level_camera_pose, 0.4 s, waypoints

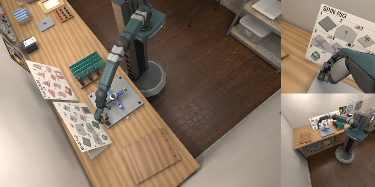R -352 1181 337, 32 92 -22, -82 16 -55, 15, tips 14 25 124, 18 63 126, 7 45 62. Base. Camera 2100, -7 90 42, 100 8 0
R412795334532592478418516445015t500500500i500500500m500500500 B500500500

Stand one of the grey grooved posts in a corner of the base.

R412792334532592478418516445032t501490500i498516500m500498507
